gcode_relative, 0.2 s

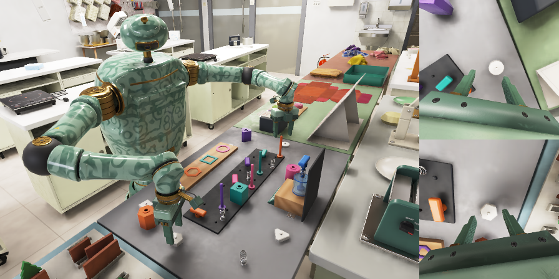R 492 -341 43, 0 0 -100, 36 -93 0, 57. L 539 340 72, 0 -1 -100, 68 73 -1, 60. Base. Camera 917 -719 616, -53 71 -46, 82 58 -5

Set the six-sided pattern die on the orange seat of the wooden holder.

T2 G91 G1 X6.1 Y11.4 Z-17.9 A0.1 B0.0 C-1.3 S59.5
